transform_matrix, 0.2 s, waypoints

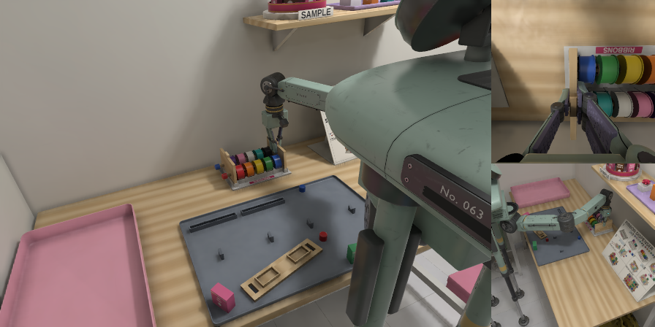R 871 -14 89, 2 -2 -100, -8 100 -2, 9. Base. Camera -148 392 668, 83 -23 -51, -30 -95 -7
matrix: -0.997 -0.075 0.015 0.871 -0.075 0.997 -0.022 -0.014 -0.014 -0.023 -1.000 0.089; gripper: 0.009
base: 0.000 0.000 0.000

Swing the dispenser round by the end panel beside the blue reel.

matrix: -1.000 -0.023 0.003 0.863 -0.023 1.000 -0.001 -0.001 -0.003 -0.001 -1.000 0.088; gripper: 0.000
